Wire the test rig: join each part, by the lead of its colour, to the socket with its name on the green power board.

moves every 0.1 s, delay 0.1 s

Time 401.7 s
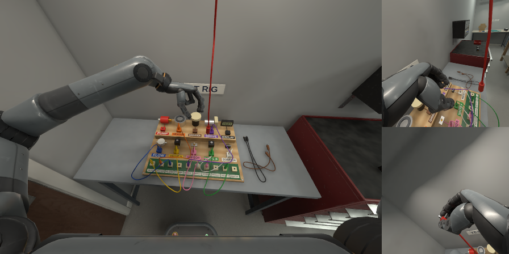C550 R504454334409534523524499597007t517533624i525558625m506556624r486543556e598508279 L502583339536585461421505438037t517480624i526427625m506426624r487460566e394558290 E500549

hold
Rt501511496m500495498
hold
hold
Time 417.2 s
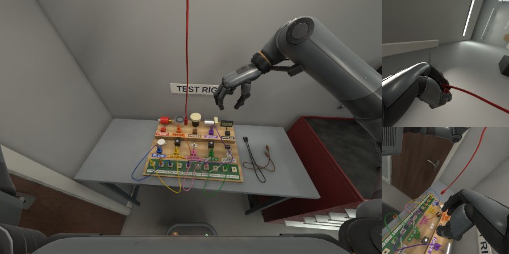C550 R533574337496600492400496506037t517520623i526573625m506574624r487540567e613558280 L502471347563543565439579508004t517466623i524443625m506447624r486457556e399531291 E500549

R498506515494517502500
R498506516494517502500
R498505516494517502500
R498505515494517502500
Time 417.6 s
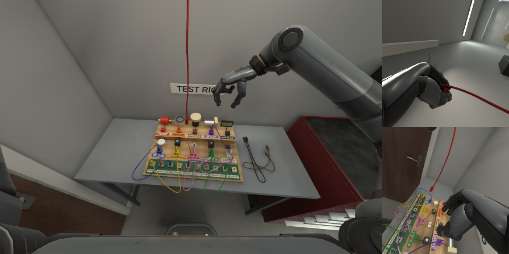C550 R532576344490598484405495531037t517520623i526573625m506574624r487540567e613558280 L502471347563543565439579508004t517466623i524443625m506447624r486457556e399531291 E500549

R498506514494517501500
R498506514494517501500
R495505513495516502500
R488504509495513502500
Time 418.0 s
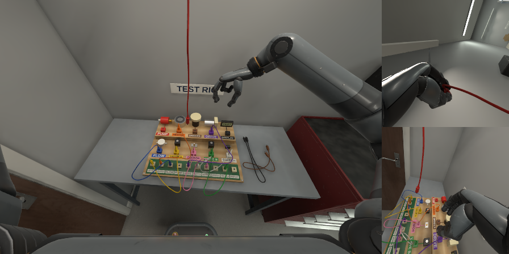C550 R531579350482596478417497555037t517520623i526573625m506574624r487540567e612559281 L502471347563543565439579508004t517466623i524443625m506447624r486457556e399531292 E500549

R482503504496510501500
R478502500498507500500e496498506
R478501497499504500500
R482500495500502501500
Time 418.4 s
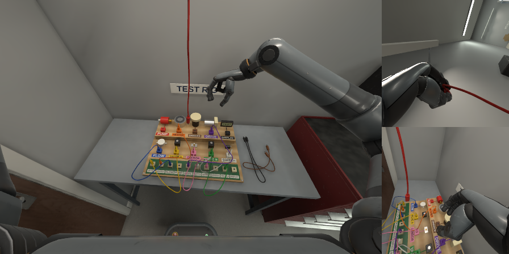C550 R523580353477594475427500568037t517520623i526573625m506574624r487540567e610558283 L502470347563543565439579508004t517466623i524443625m506447624r486457556e399531292 E500549

R488499496
hold
hold
hold
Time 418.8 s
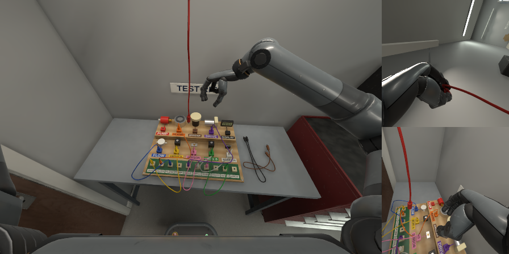C550 R518579351476594476428499569037t517520623i526573625m506574624r487540567e609558285 L502470347563543565439579508004t517466623i524443625m506447624r486457556e399531292 E500549

R500500500
hold
hold
hold
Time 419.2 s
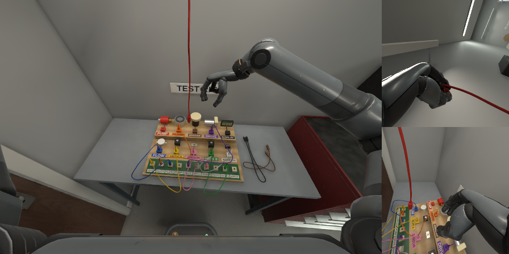C550 R518579351476594476428499569037t517520623i526573625m506574624r487540567e609558285 L502470347563543565439579508004t517466623i524443625m506447624r486457556e399531292 E500549

R498501498
R488504489
R477507479500500499500
R472508473
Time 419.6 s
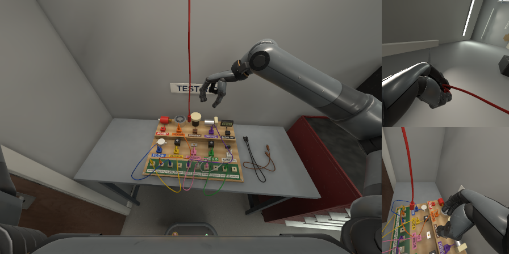C550 R516580349476594476428499569037t517520623i526573625m506574624r487540567e609559285 L502470347563543565439579508004t517466623i524443625m506447624r486457556e399531292 E500549

R473507475
R483505484499500500500
hold
hold
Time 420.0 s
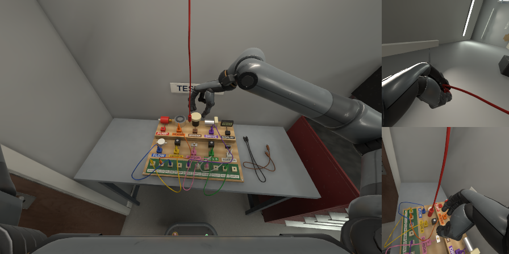C550 R506583340477594476428500569037t517520623i526573625m506574624r487540567e608560286 L502470347563543565439579508004t517466623i524443625m506447624r486457556e400531292 E500549

hold
hold
hold
hold
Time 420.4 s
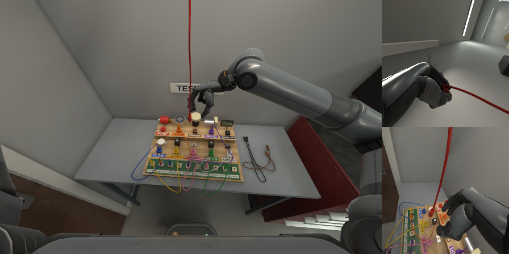C550 R506583340476594475428500569037t517520623i526573625m506574624r487540567e608560286 L502470347563543565439579508004t517466623i524443625m506447624r486457556e399531292 E500549

R489501494t500505500i500495500m500496500
R480502488500500501500
R481502487m500496500
R488500489t500504500i500495500m500496500
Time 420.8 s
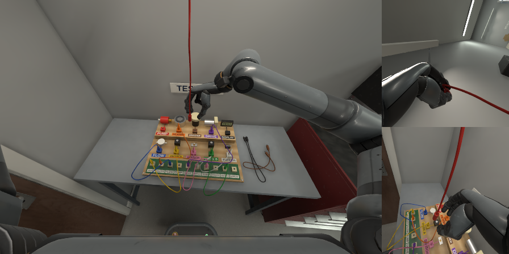C550 R501584337476594475428500569030t517523623i526570625m506571624r487540567e606561287 L502470347563543565439579508004t517466623i524443625m506447624r486457556e399531292 E500549

R495499494i500495500m500496500
R499500498t500503500i500495500m500496500
Rt500503500i500495500m500496500
Rt500504500i500495500m500496500
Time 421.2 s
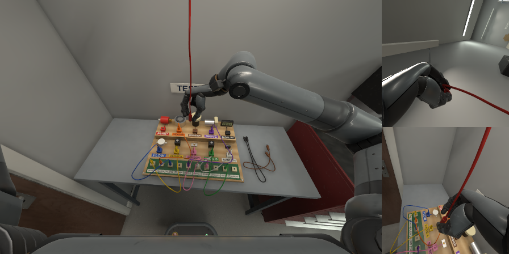C550 R498584335476594475428500569022t517527623i525564625m506566624r487540567e606561288 L502470347563543565439579508004t517466623i524443625m506447624r486457556e399531292 E500549

R500500501t500504500i500495500m500496500
Rt500504500i500495500m500496500 Lt501489497m500503498
Rt500504500i500495500m500496500
Rt500504500i500495500m500495500
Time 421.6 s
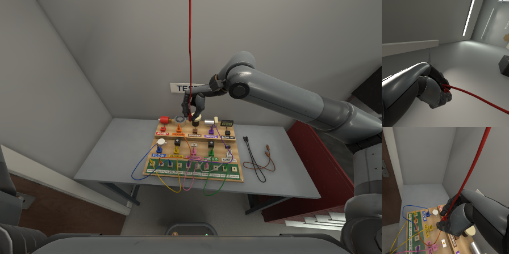C550 R498584335476594475428500569012t517531623i525558625m506561624r487540567e606561288 L502470347563543565439579508004t517466623i524443625m506447624r486457556e399531292 E500549

Rt500504500i499494500m500495500
Rt500499500i500499499m500495500
Ri500500499m500495500
Rt501506498i500495498m500499499
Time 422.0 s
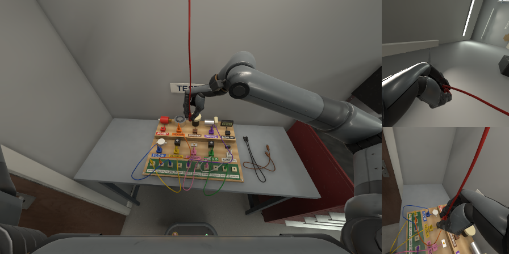C550 R498584335476594475428500569007t516532624i524555626m506556625r487540567e606561288 L502470347563543565439579508004t516466623i524444625m506447623r486457556e399531292 E500549

Rt501513497i499493499m500499499r500500498 Lt502488496
R501501501t502517495i499491497m500497497r500500497 L497504500499500501500t502484495i499510497m500505498
R502502502t502518494i499489496m500494496 L494509501498500501500i499511496
R501503503m500493496r500500497 L488517501496500502500t503484495m500506497
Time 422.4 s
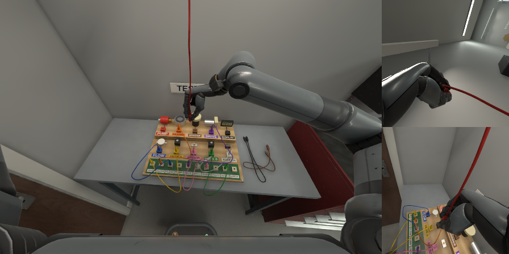C550 R498584335476594475428500569004t516534623i524554625m506556625r487540565e606561288 L501470347563543565438578507004t516465623i524443625m506447623r486457556e399531291 E500549

R501503503r500500497 L482525502494500503500
R501504503500499501500 L476532502492501505500t503483494
R502504503501499501500t502515495m500492496r500500497 L473539503490501506500t503480493i499513495m500507496
R503505505501499500500 L472542503489500506500t503478492i499514495m500508496
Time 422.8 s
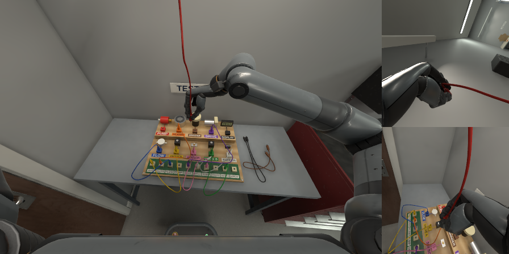C550 R499585336475594475427499569001t516536623i524552624m506556624r487540561e606562288 L494481348561551560435576501004t516465623i524444625m506447623r486457556e393536287 E500549

R504507506501499500500 L473543503489500506500t504477491i499515494e482514481
R504508506r500501498 L473544504489501506500e484512481
R504508506501499501500e502500498 L474543505489501506500
R505509507 L475544505489500506500i499517493m500503498
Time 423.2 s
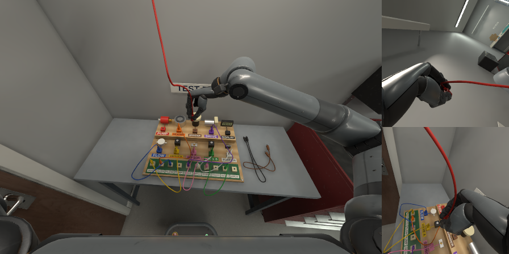C550 R501588339475594476427498568002t516536623i524552625m506556624r487540559e606563287 L482501349556565551429569490001t517464623i524443626m506451622r486457556e385542279 E500549

R506510508502499500500r500501498 L476545505489500506500m500501500
R507512508502498500500 L478546506490500506500
R507513508502498501500 L479547507490500507500
R507514508502499501500 L480547508489500506500t503484494i499516494m500497501
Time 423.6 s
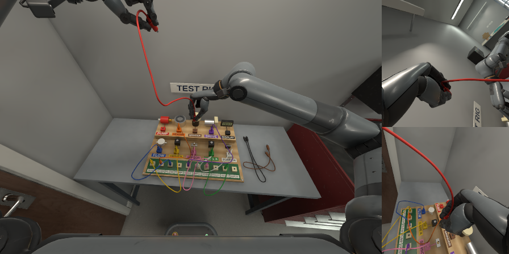C550 R503592342475594478425496566002t516536623i524552625m506556624r487542557e607564286 L471521351551577539423561480000t517463623i524442626m506452621r486457556e381548273 E500549

R507513507502499500500 L482547509489500506500e497508493
R507513506503499500500 L484548509490499506500t502486495i499515494m500496502e496506495
R508514505503500499500 L485548509490499506500e498508497
R508514504503500499500 L487549509490499505500e499508498
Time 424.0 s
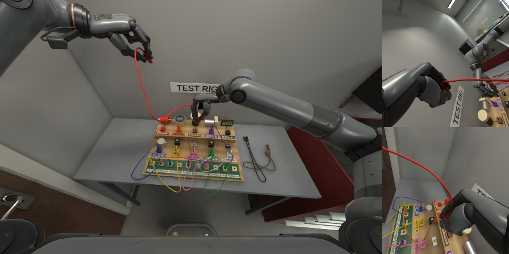C550 R506598345475595480424493564002t516536623i524552625m506556624r487542556e608567285 L462542354543586527418550471000t516463623i524442626m506451621r486457556e379552270 E500549

R508515503503500499500 L489550510491498505500
R508514504504500499500 L491550511491498505500
R506513503503500500500 L493550512491498505500
R506512502503499499500 L496550512491498505500
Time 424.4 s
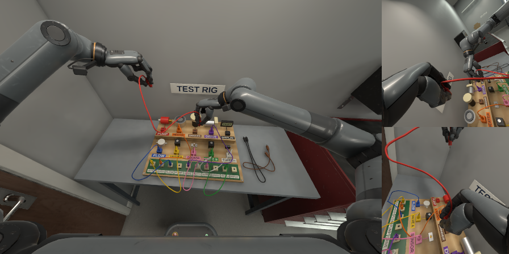C550 R510606348476596485424491564002t516536623i524552625m506556624r487542556e609569282 L457565358536592515416539463000t516463623i524442626m506451621r486457556e379558270 E500549

R505511501t504515495m500491496r500501500 L497550513492498505500t503485495i499516494
R505510500502500499500 L498551514492498505500t504482494i499517493m500498502e509512513
R505509501503501499500 L500550514492498505500t504480492i498519492e510511514
R504508501 L501549515492497505500t504479491m500499501
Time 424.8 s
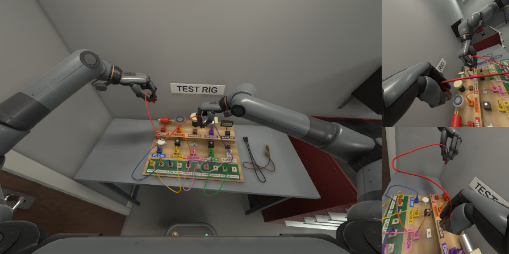C550 R512610348477597488423490563002t516536623i524552625m506556624r486543556e610570281 L455588364530595503415528456000t516463623i524442626m506451621r486457556e383564275 E500549

R504507500502500499500 L502549515492497505500
R503506500 L503544513494497505500t504480492
R502504499t503516495i499490496 L503538511495498504500
R502503499501500500500 L502527508496498503500
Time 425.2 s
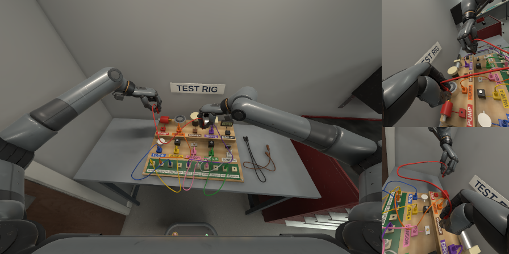C550 R514613349478597491423489563002t516536623i524552625m506556624r486543556e611571279 L456608370523597492415516450000t516462623i524442626m506451622r486457556e389570282 E500549

R502503499t504517494m500490495 L501518505498499502500t504482493i498518493m500498502
R501502499501500500500i499489495 L501509502m500497502
R500501499t504518494 Lt503486495i499517493m500495503
hold
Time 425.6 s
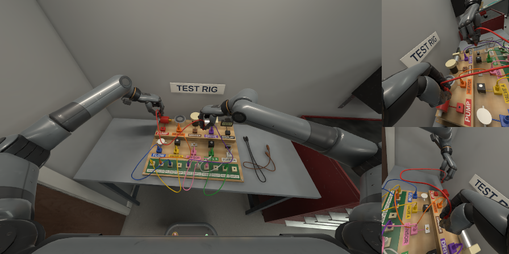C550 R514614349479597493423488563002t516536623i524552625m506556624r486543556e611571278 L456617372520597488415511448000t516462623i524442626m506451622r486457556e393573285 E500549

Rt504519493i499489495m500489495
Ri499488495 Lt503486495
Rt504520493 L500500500
Rm500489494 L500504500499500500500
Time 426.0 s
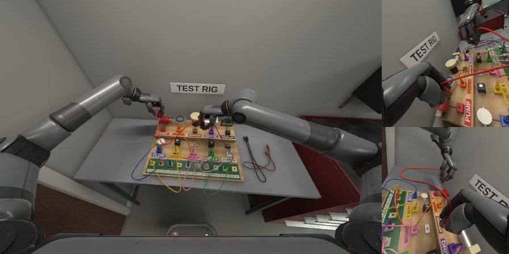C550 R514614349479597493423488563001t516536623i524552624m506556624r486543556e612572278 L456617372520597489415511448000t516463623i524442626m506451622r486457556e393573285 E500549

Rt503522491m500489495 L499511500499499499500
Rt503523491i499487495 L498522500
L497531499499500499500e504510499
L499532499499500499500e505510500
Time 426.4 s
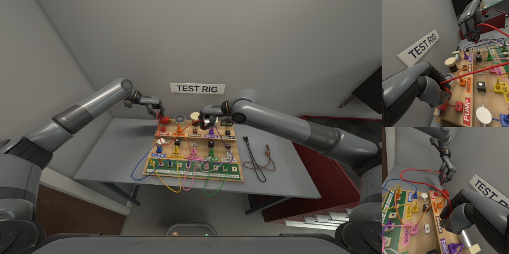C550 R514614349479597493423488563001t516537623i524552625m506557625r486543556e611572278 L456622372521597488416512447000t516463623i524442626m506451622r486457556e393575285 E500549

L500528500
L499522500
L500515500
L500510499
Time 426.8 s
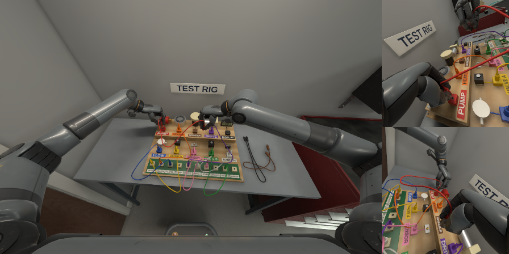C550 R514615348479597493423488563001t515537623i524552625m506557625r486543556e611572278 L456635372522597487416512447000t516463623i524442626m506451622r486457556e396579285 E500549

L500507499
L500505500
L500504500
Lt504484494i498519492
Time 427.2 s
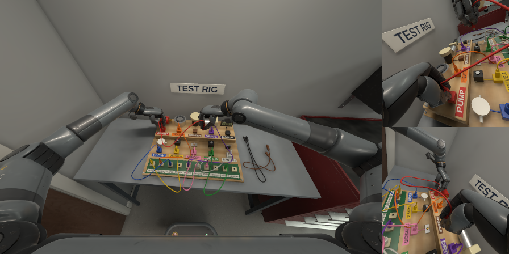C550 R514615349479597493423488563001t515537623i524552625m506557625r486543556e611572278 L456638372522597487416512447000t516463623i524442626m506451622r486457556e397581285 E500549

L500503499t504482493i498520492
Lt504479492i498521491m500497502
Li498520491
hold
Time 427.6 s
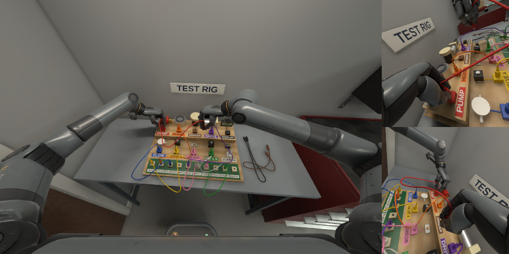C550 R514615349479597493423488563001t515537623i524552625m506557625r486543556e611572278 L456638372522597487416512447000t516463623i524442626m506451622r486457556e397581285 E500549

Lt504478491i498522490m500498502
L500504499t505474488i498524489m500500501
L500505499499500501500i498525489
L500506499499500502500
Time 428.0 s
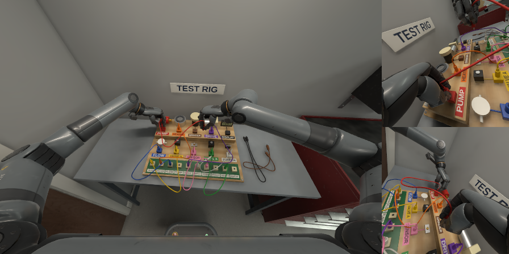C550 R514615349479597493423488563001t515537623i524552625m506557625r486543556e611572279 L456639372522597487416512447000t516462623i524442626m506451622r486457556e397581285 E500549

L500508498i498525488
L499509498
L499509498
L499509498i498524489
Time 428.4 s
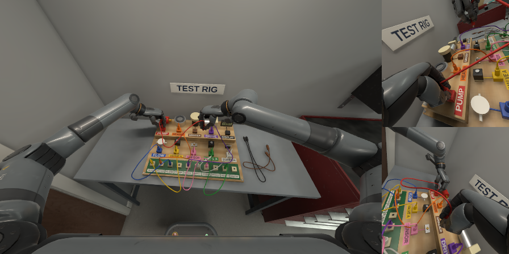C550 R514615349479597493423488563001t515537623i524552625m506557625r486543556e611572279 L456640372521597487416511447000t516462623i524442626m506451622r486457556e397581285 E500549

L499510498
L499511498
L499513499
L499514499
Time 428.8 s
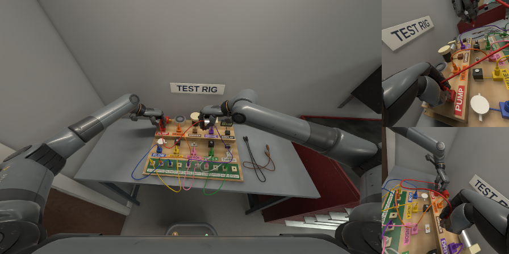C550 R514614349479597493423488563001t515537623i524552625m506557625r486543556e611572279 L455640373521597488416512447000t516461622i525441626m506451622r486457556e397582286 E500549

L499516499t504475488i498520492m500507495
L500501502500500500500
hold
hold
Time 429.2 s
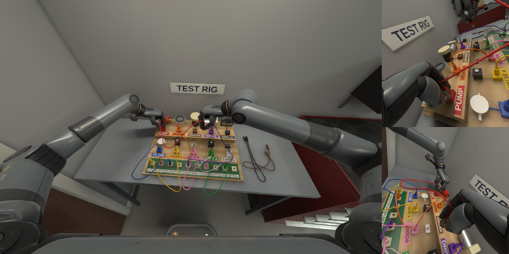C550 R514614349479597493423488563001t515537623i524552625m506557625r486543556e611572279 L455640372521597488416512447000t516460622i525441626m506453620r486457556e397582285 E500549

hold
L500502502
hold
L500501502
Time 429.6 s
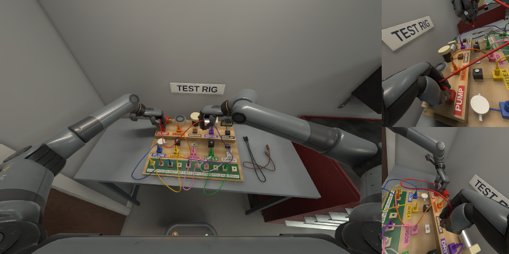C550 R514614349479597493423488563001t515537623i524552625m506557625r486543556e611572279 L456640372521597488416512447000t516460622i525441626m506454620r486457556e397582285 E500549

L500499502
L500498502
hold
hold
L500500500500500500500
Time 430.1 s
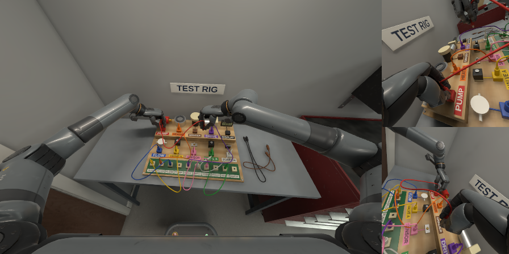C550 R514614349479597493423488563001t515537623i524552625m506557625r486543556e611572278 L456640372521597488416511447000t516461622i525441626m506454620r486457556e397582285 E500549

hold
hold
hold
L500500500
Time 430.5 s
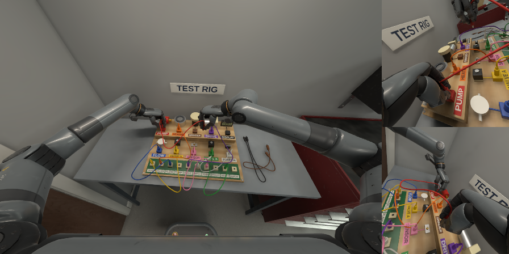C550 R514614349479597493423488563001t515537623i524552625m506557625r486543556e611572278 L456640372521597487416511447000t516460622i525440626m506454620r486457556e397582284 E500549

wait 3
R499500500 Lt504478490i498520492m500503498
R495499501502498502500 Lt502489496i499510497m500501499
R490498502505496503500 Lt500501500i500499500m500499500
R482496504509493506500 Lt500502500m500498500
R475495505511492508500 L500499500t500503500i500499500m500497501
